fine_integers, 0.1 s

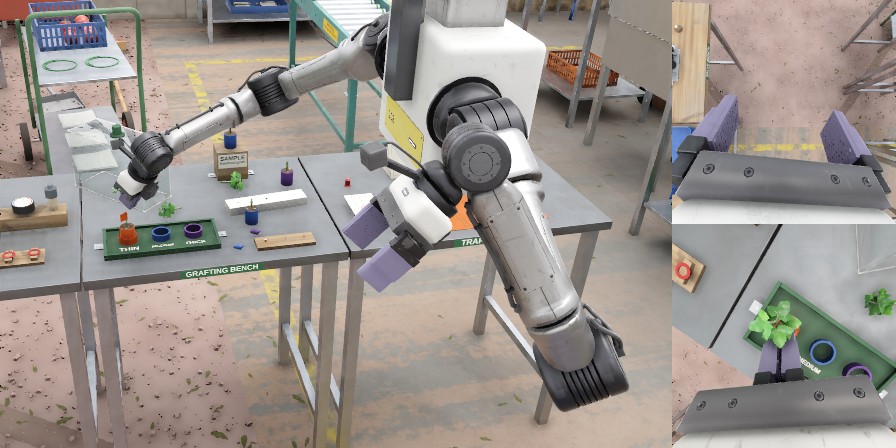R 603 -433 126, 36 -35 -87, -69 -72 0, 2. L 301 482 527, 70 -1 -71, -9 -99 -7, 94. Camera 548 1211 1020, -23 -83 -51, -97 24 5
60272,-43267,12617,26530,-10664,7133,179,30069,48155,52738,-28730,1756,-11775,9400

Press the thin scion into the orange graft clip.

60635,-43114,12005,26552,-10384,7426,316,30078,48166,52748,-28733,1778,-11778,9400
